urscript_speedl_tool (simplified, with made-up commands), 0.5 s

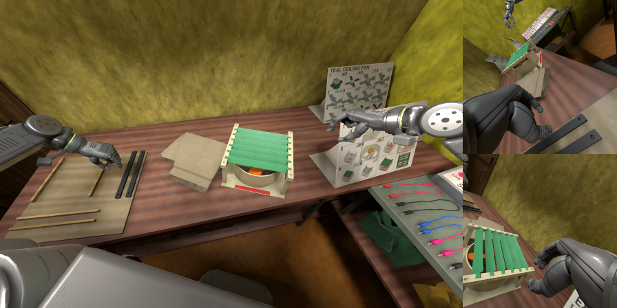R 314 322 363, -27 94 20, -47 -31 82, 25, tips 13 20 104, 20 58 105, 6 58 105, -9 34 55, -18 33 50. L -424 472 348, 0 100 0, -98 0 -19, 15, tips 13 -20 104, 13 -59 106, 5 -36 62, -8 -33 56, -18 -33 50. Base. Head 14 49. Camera 1413, 0 75 66, 100 0 0

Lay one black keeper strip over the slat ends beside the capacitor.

right: speedl(in_tool([-0.001, -0.001, 0.000, 0.00, 0.00, 0.00]), a=5)
right: rq_move(174)
right: set_thumb([0.000, 0.000, 0.000])
right: set_index([0.000, 0.000, 0.000])
right: set_middle([0.000, 0.000, 0.000])
right: set_ring([0.000, 0.000, 0.000])
right: set_little([0.000, 0.000, 0.000])
left: speedl(in_tool([0.001, -0.002, 0.000, 0.00, 0.00, 0.00]), a=5)
left: rq_move(207)
left: set_thumb([0.000, 0.000, 0.000])
left: set_index([0.000, 0.000, 0.000])
left: set_middle([0.000, 0.000, 0.000])
left: set_ring([0.000, 0.000, 0.000])
left: set_little([0.000, 0.000, 0.000])
set_base([0.063, 0.096, -0.141])
set_head([0.00, 0.00])
